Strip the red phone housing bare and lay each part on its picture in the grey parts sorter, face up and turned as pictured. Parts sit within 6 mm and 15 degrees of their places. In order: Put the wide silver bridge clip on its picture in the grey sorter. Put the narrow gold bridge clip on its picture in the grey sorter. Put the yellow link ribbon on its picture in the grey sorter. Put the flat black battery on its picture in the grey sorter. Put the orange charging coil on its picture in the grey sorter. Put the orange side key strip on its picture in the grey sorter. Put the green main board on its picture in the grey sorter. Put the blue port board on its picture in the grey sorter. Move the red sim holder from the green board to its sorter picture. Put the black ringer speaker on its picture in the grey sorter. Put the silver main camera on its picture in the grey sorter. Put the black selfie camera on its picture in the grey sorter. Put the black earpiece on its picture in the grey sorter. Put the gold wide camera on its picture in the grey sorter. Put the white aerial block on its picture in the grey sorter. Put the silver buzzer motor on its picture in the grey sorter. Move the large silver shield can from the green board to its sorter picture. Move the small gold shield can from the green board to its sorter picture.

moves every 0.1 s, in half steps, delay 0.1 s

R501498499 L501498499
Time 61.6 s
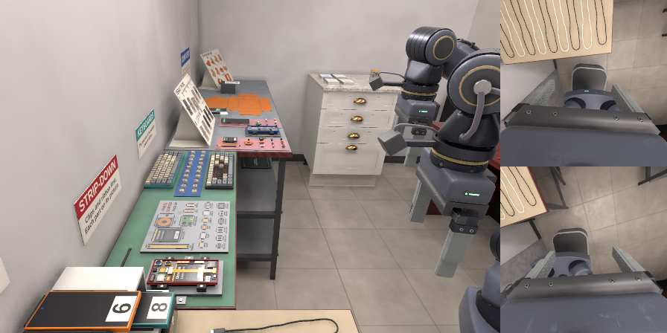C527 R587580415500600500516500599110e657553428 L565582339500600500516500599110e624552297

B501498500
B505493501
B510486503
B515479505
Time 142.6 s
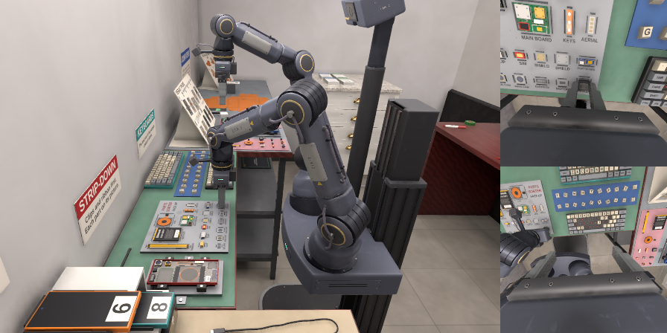C527 R477580523500600500496500600110e543553549 L479653474500600500497500600022e529555427

L501510499
L501506499500500500505
hold
hold
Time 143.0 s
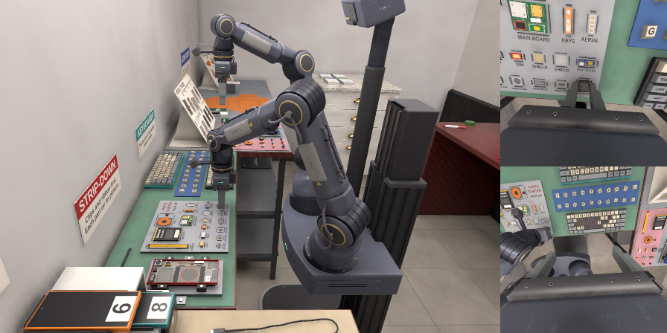C527 R477580523500600500496500600110e543553549 L479655474500600500497500600022e528556428

hold
hold
hold
L501492499
L501484499
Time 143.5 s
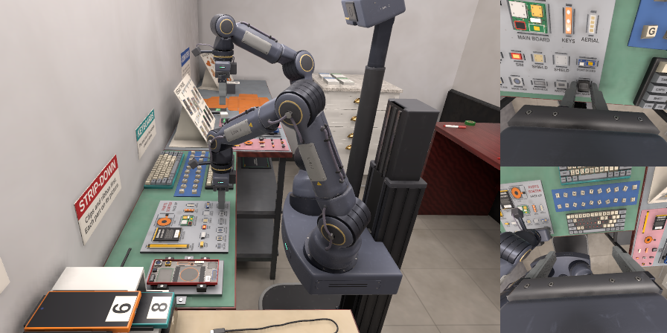C527 R477580523500600500496500600110e543553549 L479655474500600500497500600027e528556428

L499476493
L496474481501502499491
L486472461504500496500
L478474441506500495500
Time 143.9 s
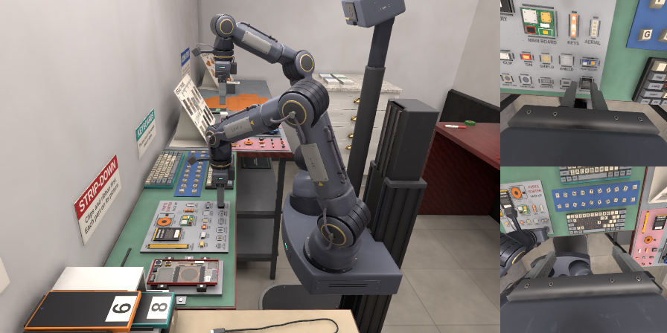C527 R477580523500600500496500600110e543553549 L478650471501600501497499600027e530555425

L468480418506502492500
L461484400507502490500
L456492388509500489500
L453496385509500489500
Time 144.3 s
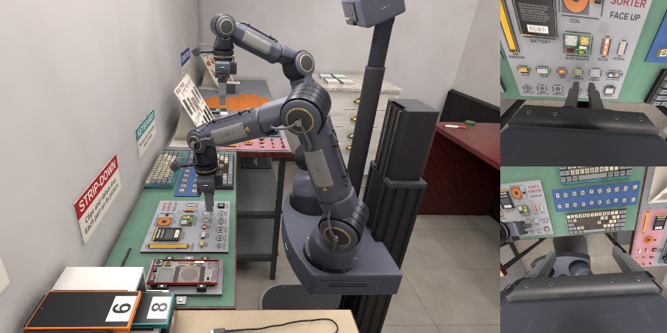C527 R477580523500600500496500600110e543553549 L470646450508599507498493600018e529556414

L452500381510502488500
L453500382510502488500
L453500382509502489500
L453498385509502489500
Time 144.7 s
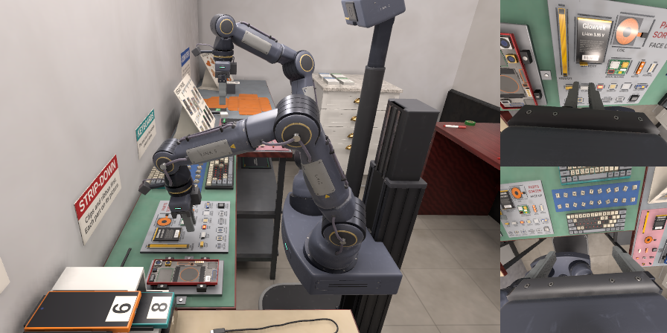C527 R477580523500600500496500600110e544553549 L460646428516598514498486599018e524560407

L457498392509500489500
L461500402509500492500
L469500422506502495500
L478500444504502496500
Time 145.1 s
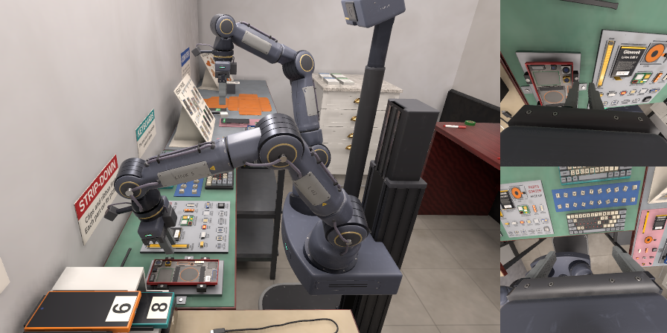C527 R477580523500600500496500600110e544553549 L451646406523595520497480598018e514568401

L488500467502500496500
L495502483
L499504496
L500506500
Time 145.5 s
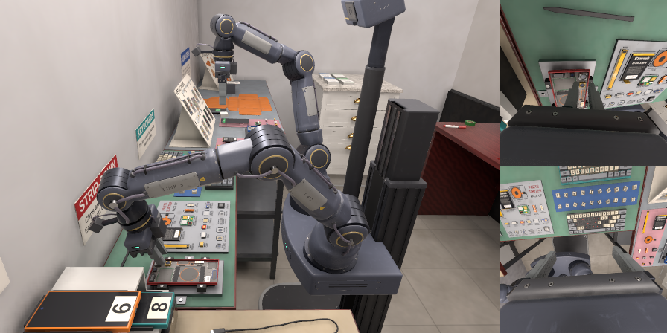C527 R477580523500600500496500600110e544553549 L449647400525594522497478598018e510573398

L501506501
hold
L503498500
hold
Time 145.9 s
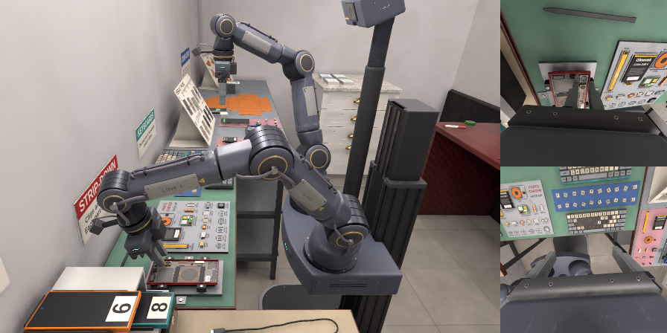C527 R477580523500600500496500600110e544553549 L449648400525594521497479598018e509574398

hold
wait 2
L501508501
L501514501
L503514500
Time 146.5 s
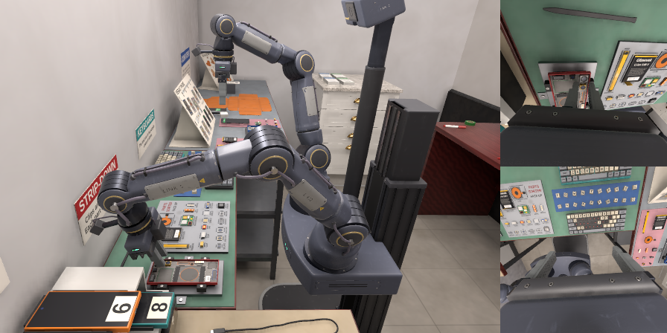C527 R477580523500600500496500600110e544553549 L449649400525594521497479598018e509574398

L503508500
L501504504
L501500507
L501500507496500501500
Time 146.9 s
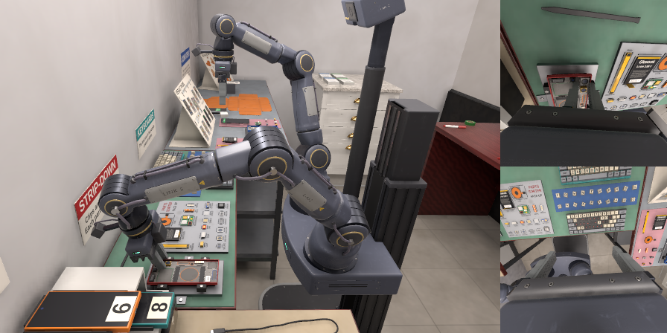C527 R477580523500600500496500600110e544553549 L449651400525594521497479598018e509574398

L501498504492500500500
L501498504489500500500
L501498504487500501500
L501498504487500501500
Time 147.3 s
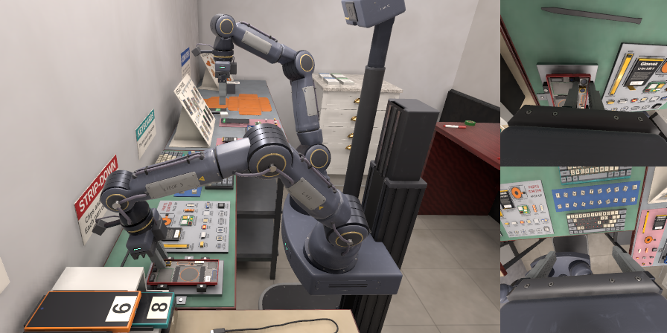C527 R477580523500600500496500600110e544553549 L449651401525596515497485599018e509573400

L501498504490500498500
hold
hold
hold
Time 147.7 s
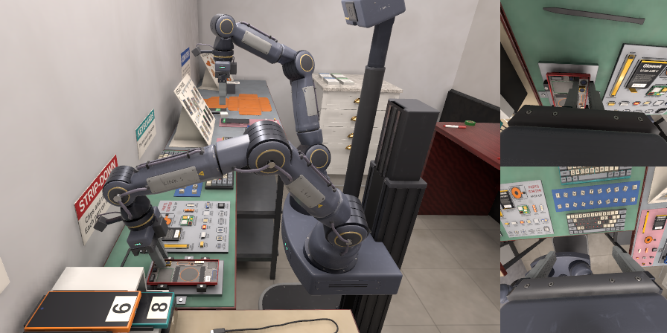C527 R477580523500600500496500600110e544553549 L449650401526596509497491600018e509572402

L501500501499500501496
hold
hold
hold
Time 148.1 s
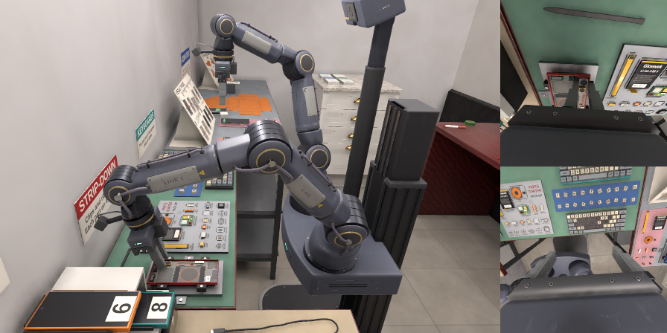C527 R477580523500600500496500600110e544553549 L449650401526596508497492600018e509572402

hold
L501500501
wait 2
L501492501501500501495
L503486503
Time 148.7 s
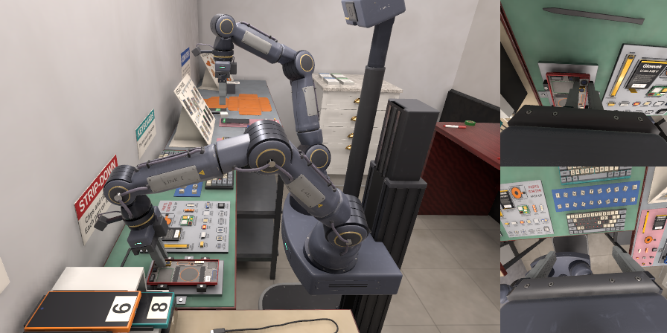C527 R477580523500600500496500600110e544553549 L449650401525596509497492600015e509572402

L507476507500500500495
L514474515
L530482529
L544492547497500500500
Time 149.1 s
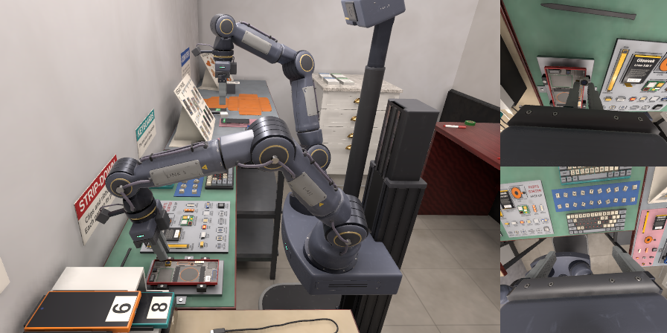C527 R477580523500600500496500600110e544553549 L451646404525596509497492600015e512569403

L560496567496500498500
L573498582494500500500
L582498591494500500500
L584498594494500500500
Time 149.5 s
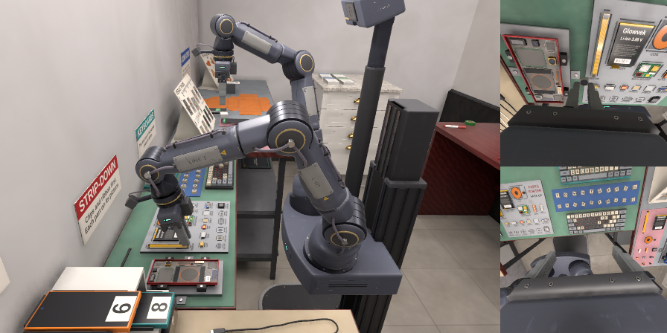C527 R477580523501600500496500600110e544553549 L463646418525597505497495600015e520562406

L579500588496500498500
L571502579496500498500
L554510561497500500500
L539518545
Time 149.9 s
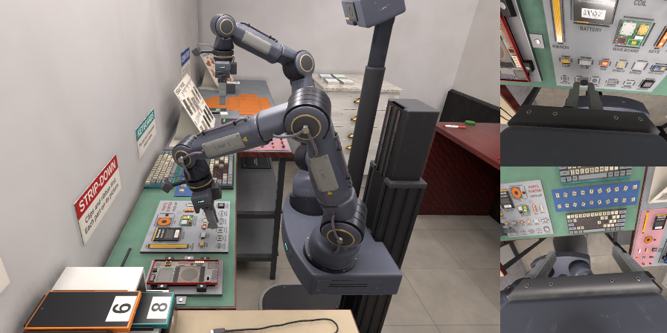C527 R477580523501600500496500600110e543553549 L479646436526597501497499600015e530556410

L526522528500500500500
L515520513
L507516505
L501512501500500500500
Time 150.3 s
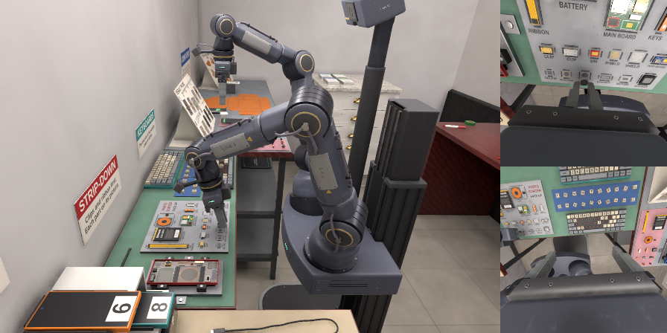C527 R477580523500600500496500600110e543553549 L484651441526597501497500600015e530556411

hold
L501502499
hold
hold
L501504499
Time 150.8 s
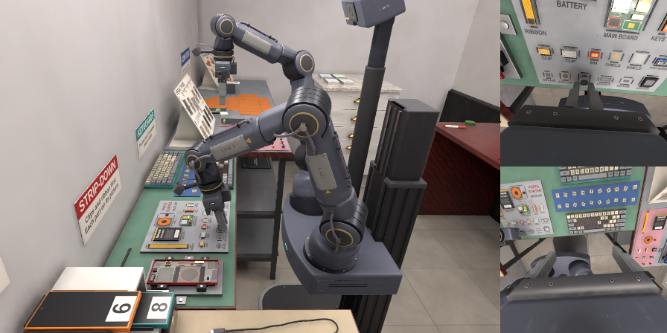C527 R477580523500600500496500600110e543553549 L484652441526597501497500600015e530556412

L501510499
L501510499
L503506500500500500510
L503504500500500500505
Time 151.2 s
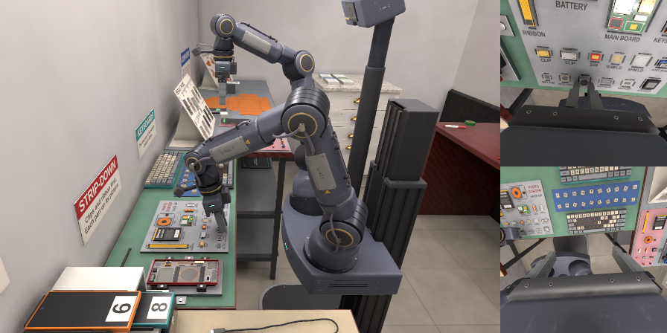C527 R477580523500600500496500600110e543553549 L483654441526597501497500600015e529556412

hold
hold
hold
hold
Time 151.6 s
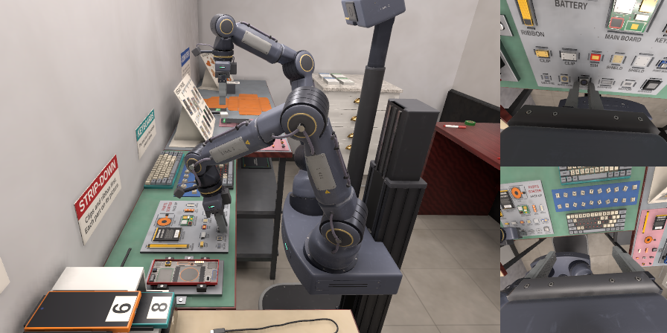C527 R477580523500600500496500600110e543553549 L484655441526597501497500600020e529556412

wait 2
L501492499
L501484499
L497476494499500501500
L491472487499500501493
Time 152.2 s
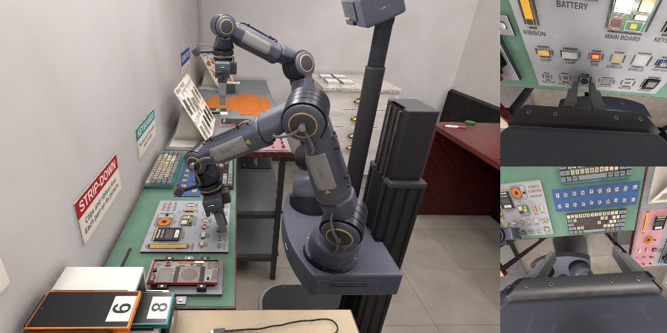C527 R477580523500600500496500600110e543553549 L484653441526597501497500600020e529556412

L480472472498500504500
L466476458497500508500
L451482439495500510500
L442490426494502511500
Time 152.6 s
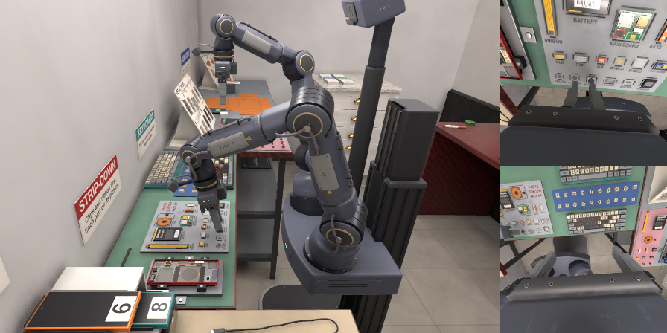C527 R477580523500600500496500600110e543553549 L479648436523597500497501600020e531556410

L434496414494502514500
L432500413492500515500
L430500410492500515500
L430498412492502515500
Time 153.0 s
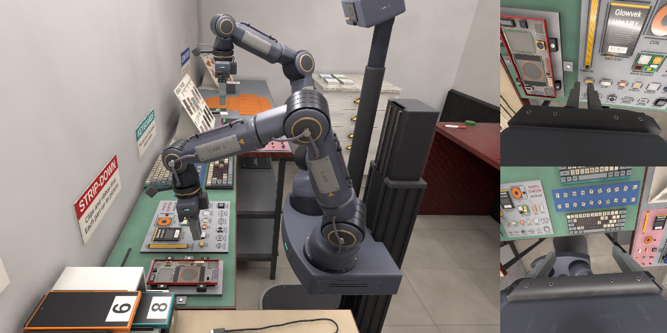C527 R477580523500600500496500600110e543553549 L464647416513599494497506600013e527558407

L435498418494502514500
L445500429495500513500
L454500442494500511500
L466498458494500508500
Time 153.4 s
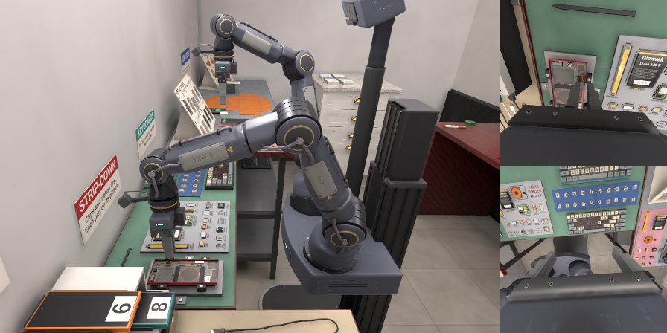C527 R477580523500600500496500600110e544553549 L450647400503600491497509600013e522562404

L481500477
L491504487500500503500
L499508496
L501508499
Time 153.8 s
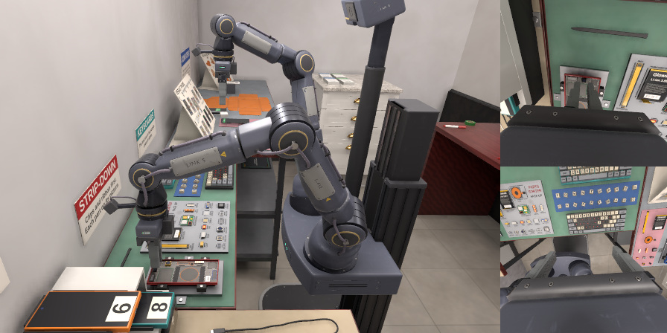C527 R477580523500600500496500600110e544553549 L446647395501599489497511599013e520563404

L501506501
hold
hold
hold
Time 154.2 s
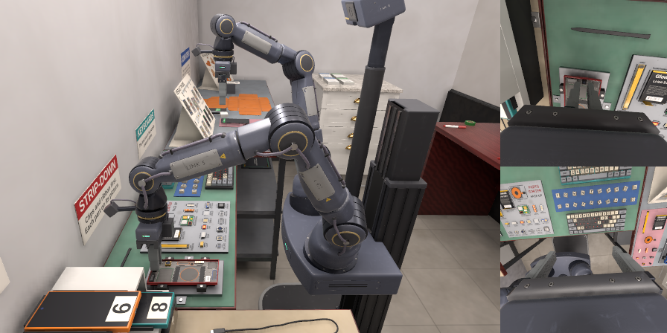C527 R477580523500600500496500600110e544553549 L446649395500599489497511599013e520563404

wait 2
L503504500
L503510500
L503512500
L500508500
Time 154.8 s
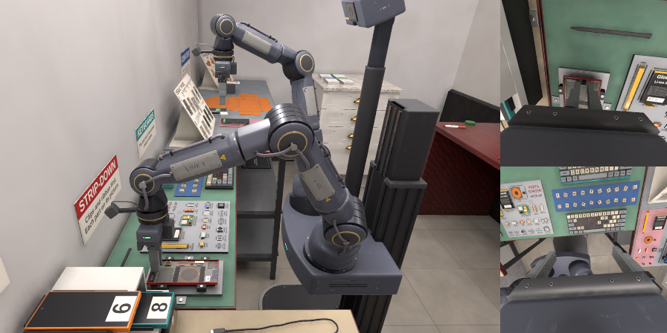C527 R477580523500600500496500600110e544553549 L446650395500599489497511599013e519564404

L500506500
L503506500
L503504500
hold
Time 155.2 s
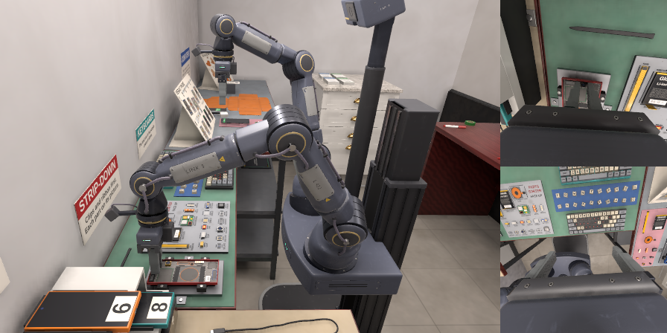C527 R477580523500600500496500600110e544553549 L446652395500599489497511599013e519564404

L503502500500500500494
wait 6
L501500501500500500497
hold
hold
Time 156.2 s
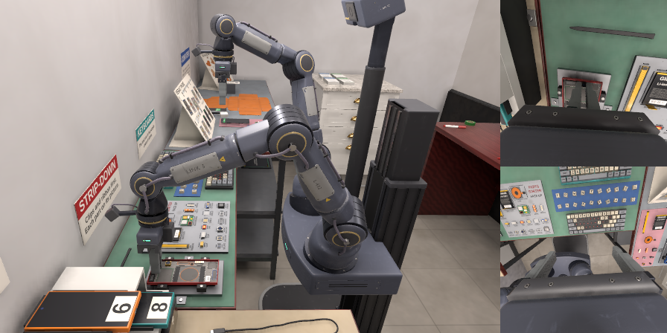C527 R477580523500600500496500600110e543553549 L446652395500599489497511599008e519564403

L501494501
L504486502
L508476506
L515474510
L528478521503500500500
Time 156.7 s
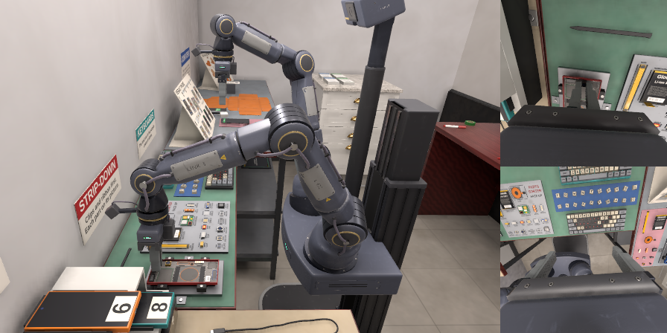C527 R477580523500600500496500600110e544553549 L447649395500599489497511599008e520563404

L544486533
L562494546506500500500
L577498557507500499500
L584498564508500500500
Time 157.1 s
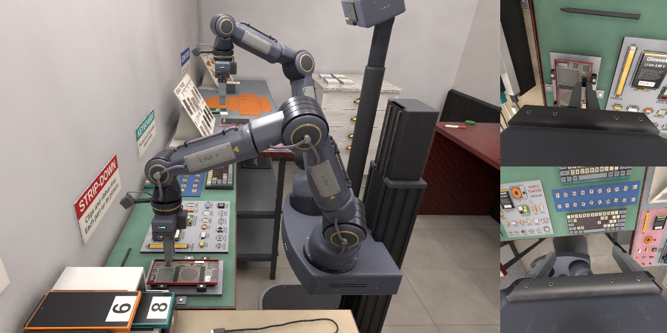C527 R477580523501600500496500600110e544553549 L455646402500600491497509600008e528558404

L585498565508500500500
L583498562507500499500
L574500557507500499500
L558510545506500500500
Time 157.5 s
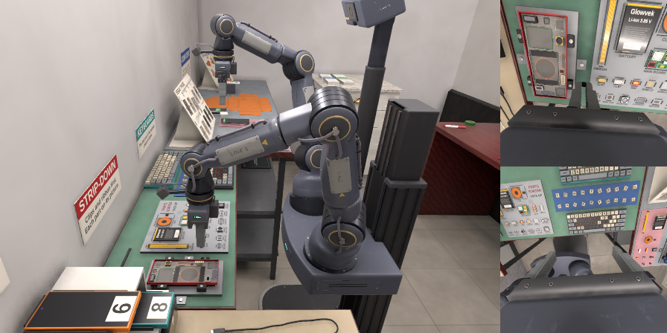C527 R477580523501600500496500600110e543553549 L472646415500600497497503600008e542554402

L544520533
L526522519503500500500
L515520510
L506516503
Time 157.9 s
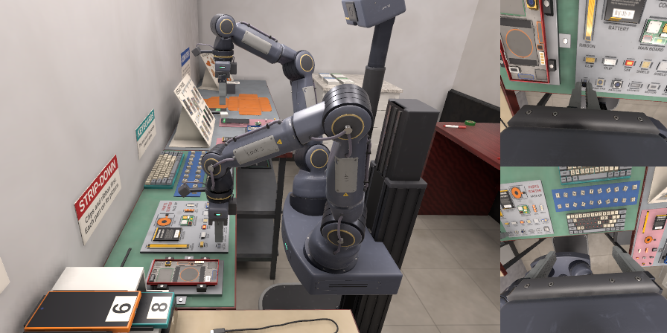C527 R477580523500600500496500600110e543553549 L482650423499600500497500600008e547552401

L503514500
hold
hold
hold
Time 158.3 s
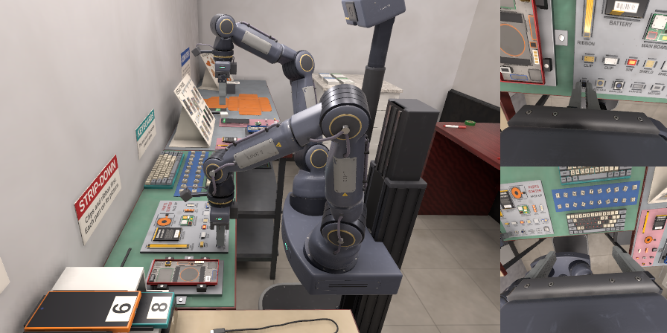C527 R477580523500600500496500600110e543553549 L482653423500600500497500600008e546553402

L503504500
L501510501
L500510500
L501506499500500500506
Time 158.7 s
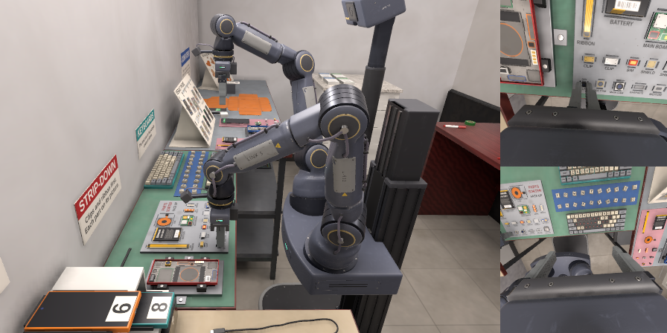C527 R477580523500600500496500600110e543553549 L482654423500600500497500600008e545553402

hold
L503502500
hold
hold
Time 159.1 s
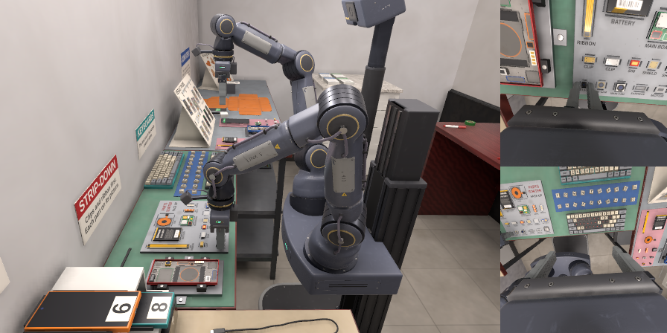C527 R477580523500600500496500600110e543553549 L482655423500600500497500600014e544553402

hold
L501492501
L500484500
L496476496
L489472488499500499510
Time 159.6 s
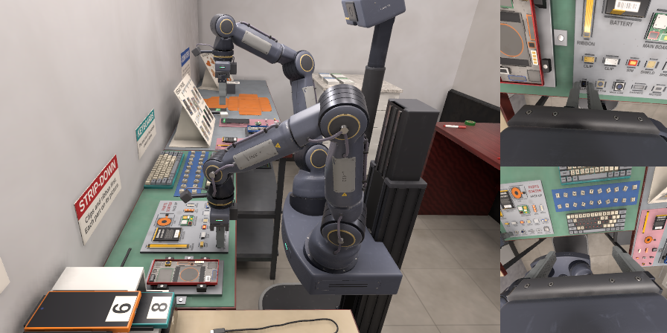C527 R477580523500600500496500600110e543553549 L482653423500600500497500600014e545553402

L474470472497500500500
L459474459494500500500
L443482441493500501500
L428488428492500500500
